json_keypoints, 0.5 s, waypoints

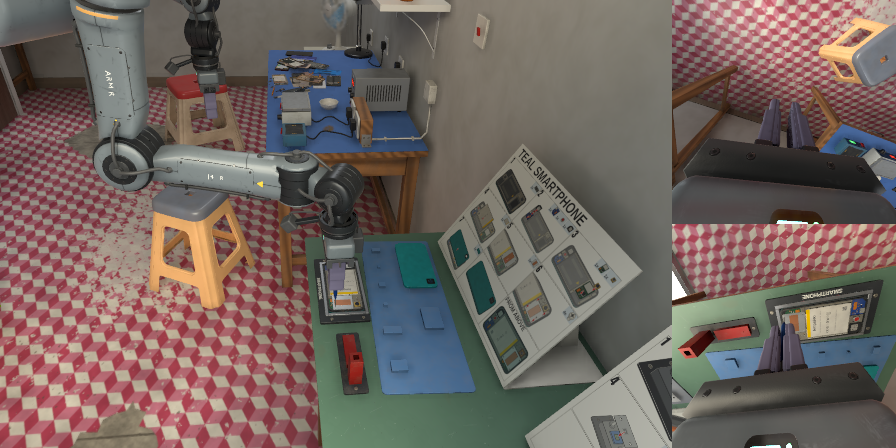R 186 -526 88, 0 0 -100, 75 66 0, 7. L 455 70 192, -1 0 -100, 62 79 -1, 15. Base. Camera -405 -906 721, 68 44 -58, 56 -83 3
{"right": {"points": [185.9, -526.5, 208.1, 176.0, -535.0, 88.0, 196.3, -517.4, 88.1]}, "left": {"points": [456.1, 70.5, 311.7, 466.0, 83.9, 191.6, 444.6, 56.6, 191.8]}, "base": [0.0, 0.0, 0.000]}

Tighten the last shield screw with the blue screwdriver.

{"right": {"points": [190.1, -527.7, 210.5, 186.8, -536.9, 90.5, 192.8, -517.8, 90.6]}, "left": {"points": [456.0, 70.6, 311.4, 465.9, 84.1, 191.3, 444.5, 56.7, 191.5]}}
